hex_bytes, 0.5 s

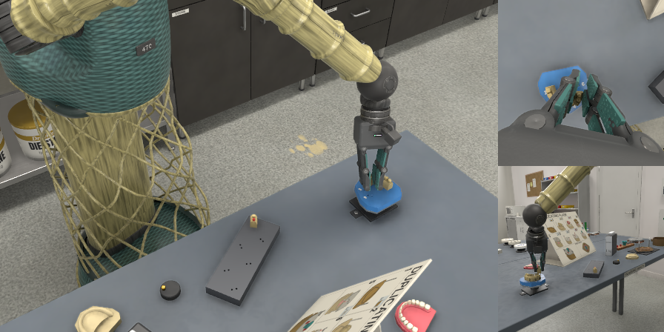R 278 899 889, 3 93 -36, -100 0 -9, 15. Base. Camera 1951, 0 69 72, 100 0 0

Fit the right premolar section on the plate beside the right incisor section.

7B87FC86E800800800E86800800800
